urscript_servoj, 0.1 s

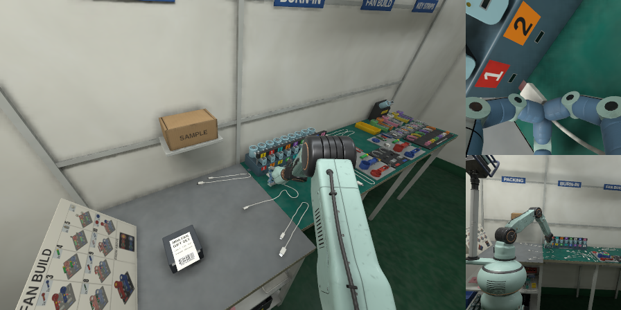R joints 37 52 85 -81 -26 -130, 603 -364 34, 69 -5 -72, -72 -10 -69, 0, tips 0 -7 131, 8 4 132, -8 4 132. Torso joints 266. Base. Camera 50 169 731, 71 -38 -59, -47 -88 0
servoj([0.6442, 0.9156, 1.4755, -1.4124, -0.4539, -2.2617])
rq_move(255)
set_thumb([0.000, -0.007, 0.131])
set_index([0.008, 0.004, 0.132])
set_middle([-0.008, 0.004, 0.132])
set_torso([0.266])
set_base([0.000, 0.000, 0.0000])

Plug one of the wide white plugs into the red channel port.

servoj([0.6418, 0.9189, 1.4687, -1.4119, -0.4517, -2.2580])
set_thumb([0.000, -0.003, 0.129])
set_index([-0.001, -0.001, 0.125])
set_middle([0.001, 0.000, 0.125])
set_base([0.000, 0.000, 0.0001])
